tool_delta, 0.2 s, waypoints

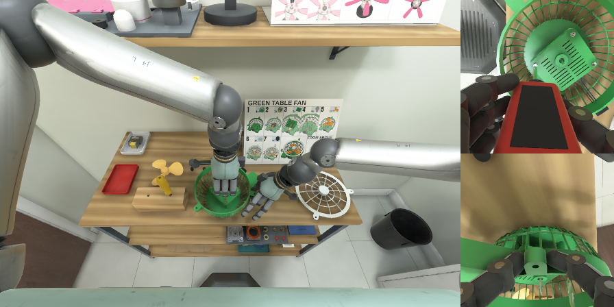R 88 608 307, -46 88 13, -26 0 -96, 18, tips 0 -20 144, 23 79 144, 0 16 146, -23 87 141. L -16 500 294, -2 100 2, 0 -2 100, 35, tips 0 25 144, 23 -25 147, 0 -28 145, -23 -24 146. Base. Head 0 50. Camera 700, 0 77 64, 100 0 0

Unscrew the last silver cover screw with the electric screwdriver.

R500500500500500499518t500490500i500514492m500510500r500510493 L500500500501500500486t500457475i500527490m500518495r500525491 B500500500
